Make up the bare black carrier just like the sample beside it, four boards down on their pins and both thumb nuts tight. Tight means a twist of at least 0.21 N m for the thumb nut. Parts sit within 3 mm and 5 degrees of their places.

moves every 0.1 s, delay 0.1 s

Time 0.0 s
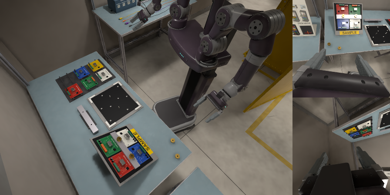C556 R474678541422561486521505402094e533577535 L574686349435568467458505591094e606580382

hold
B502499504
B508495513
B515491525
B522486537
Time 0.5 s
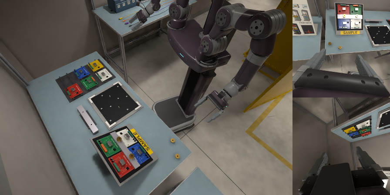C556 R468677537423561483525505403094e526577534 L577686350436568464455504589094e606580384

L495499501 B529483548
B535480557
B540477565
B543475570
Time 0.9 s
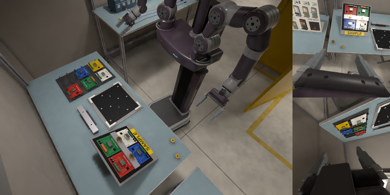C556 R441678518427561470541505409094e500577525 L579686352443568454440505580094e604580391

B545475573
B546475575
B546475575
B543476570
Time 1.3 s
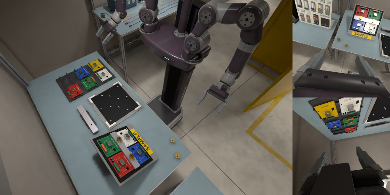C556 R415678491434561456559505419094e475577512 L583686356453568443426505567094e601580397

B540477566
B535480557
B529483548
B522487538
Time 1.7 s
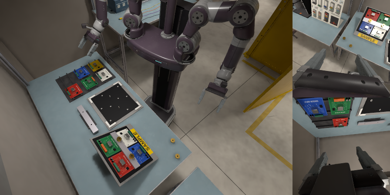C556 R394678457445562444574504433094e446577487 L586686359466568435414505550094e594580405

B515491526
B508495513
hold
hold
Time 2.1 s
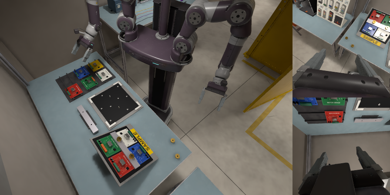C556 R390678448448561441577505437094e440577481 L587686360470568434411505546094e593580406

hold
hold
hold
hold
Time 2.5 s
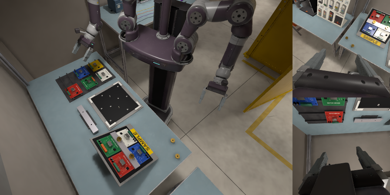C556 R391678449448561441577505437094e440577481 L588686361469568434411505546094e593580406

hold
hold
R500500501501500500500
R498505502505497499500
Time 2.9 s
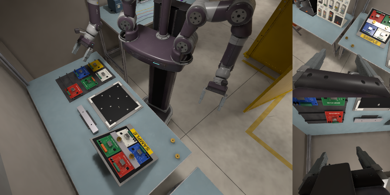C556 R391678449448561441577505437094e440577481 L588686361469568434411505546094e593580406

R496512504510493498492
R493519508517489498500
R491525511523486498486
R490529513526483497500
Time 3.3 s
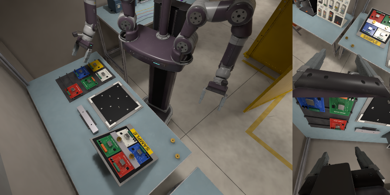C556 R389685451457574448585514449073e438577480 L588686361469568434411505546094e593580406

R489530514529482497484
R488530515530481498500
R489529515530481498486
R488528516530481499500
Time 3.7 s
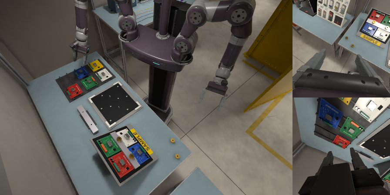C556 R383700459473594479596525489042e426582473 L588686361469568434411505546094e593580406

R488527516530480500491
R488528516531480500500
R487527516530480500500
R486528515530480501500
